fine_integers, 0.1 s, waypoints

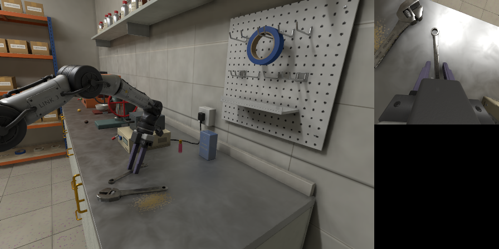R 405 237 14, -38 -9 -92, -25 97 0, 31. Camera 198 -399 374, 55 79 -27, 83 -56 4
40481,23693,1441,3407,-27225,657,3110

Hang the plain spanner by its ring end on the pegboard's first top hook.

40489,23705,1454,3453,-27228,656,10
